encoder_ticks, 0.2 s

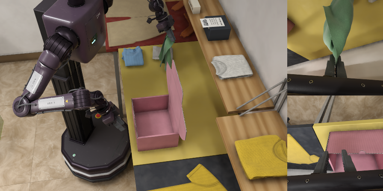R joints -28 42 24 137 -75 -40 70, 378 -286 171, 51 12 -85, -43 89 -13, 31. L joints 77 96 -78 136 -57 -14 118, 437 307 269, 55 -13 -83, 16 99 -5, 2. Torso joints 807. Base. Camera 811 -1070 1397, -25 61 -75, 93 37 -1
1727,2525,2323,3605,1192,1592,2841,31,2925,3141,1160,3591,1398,1886,3386,2,807,0,0,2048

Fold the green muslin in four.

1728,2525,2323,3605,1192,1592,2841,31,2934,3145,1174,3592,1381,1916,3368,0,807,0,0,2048
